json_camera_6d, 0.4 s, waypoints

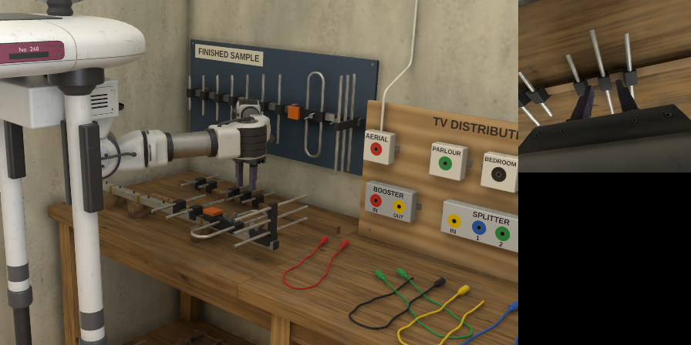R -40 35 2064, -3 96 27, 76 20 -62, 40. Base. Camera 665, 3 -96 -27
{"arm": {"position": [-0.040, 0.035, 2.064], "rotation": [0.655, -0.186, 0.733, 0.755, 0.199, -0.624], "gripper": 0.040}, "base": [0.000, 0.000, 0.000]}

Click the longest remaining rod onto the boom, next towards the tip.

{"arm": {"position": [-0.039, 0.059, 2.069], "rotation": [0.654, -0.191, 0.732, 0.756, 0.196, -0.625], "gripper": 0.040}, "base": [0.000, 0.000, 0.000]}
